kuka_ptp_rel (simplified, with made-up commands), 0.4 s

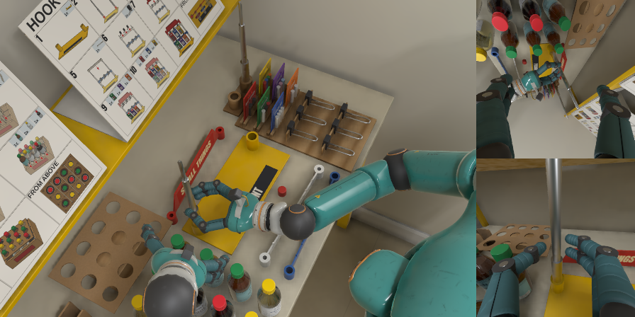R joints 38 26 -46 111 -23 -63 151, 567 -48 154, 96 16 -21, 17 -98 2, 29, tips 0 -23 145, 12 23 147, -12 23 146. L joints 88 72 -60 116 -84 57 67, 481 94 303, 36 -54 -76, 93 12 35, 126, tips 0 75 145, 12 -74 147, -12 -74 147. Torso joints 482. Base. Camera 168 352 1208, 30 -44 -85, -88 -48 -6

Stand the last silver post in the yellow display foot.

R: PTP_REL {A1 -1.93, A2 0.61, A3 0.00, A4 4.04, A5 -0.51, A6 -2.04, A7 -1.08}
R: GRIP(31.2)
R: SET_thumb({thumb_x 0.0, thumb_y -1.2, thumb_z 0.1})
L: PTP_REL {A1 0.03, A2 0.03, A3 0.01, A4 0.12, A5 -0.05, A6 0.00, A7 0.12}
